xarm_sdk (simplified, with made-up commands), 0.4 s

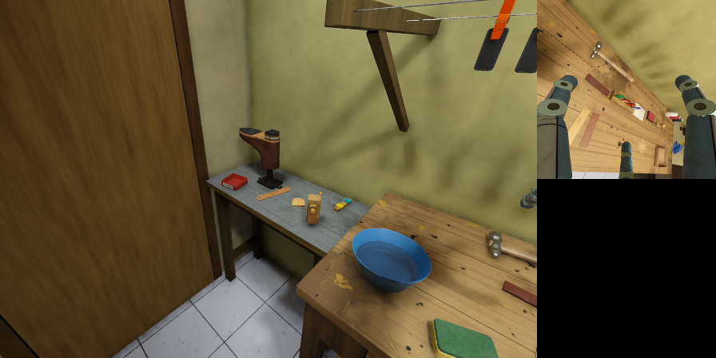R 277 -351 459, 23 -78 -58, -75 -52 41, 142, tips 0 -82 147, 71 41 147, -71 41 147. Base. Head -9 29. Camera 65 195 668, 86 -14 -49, -16 -99 0
arm.set_servo_cartesian([276.5, -351.4, 459.5, 144.8, -44.5, -28.6])
arm.set_gripper_position(850)
arm.move_thumb(0.0, -81.8, 146.7)
arm.move_index(70.7, 40.8, 146.7)
arm.move_middle(-70.7, 40.7, 146.7)
base.move(0.0, 0.0, 0.0)
head.move(-9.1, 29.1)

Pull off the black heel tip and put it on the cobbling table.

arm.set_servo_cartesian([276.6, -350.5, 459.9, 144.6, -44.5, -28.6])
base.move(23.0, 42.0, -1.7)
